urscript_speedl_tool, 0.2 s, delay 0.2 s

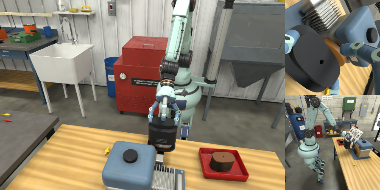R 93 478 599, -14 63 -77, -91 -38 -14, 80, tips 0 -61 146, 19 10 142, -52 34 146. Base. Camera 740, 0 51 86, 100 -1 0

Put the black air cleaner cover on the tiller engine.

speedl(in_tool([-0.041, -0.025, 0.038, 0.00, 0.00, 0.00]), a=5)
rq_move(138)
set_thumb([0.000, 0.000, 0.000])
set_index([0.000, 0.000, 0.000])
set_middle([0.000, 0.000, 0.000])
set_base([0.000, 0.000, 0.00])
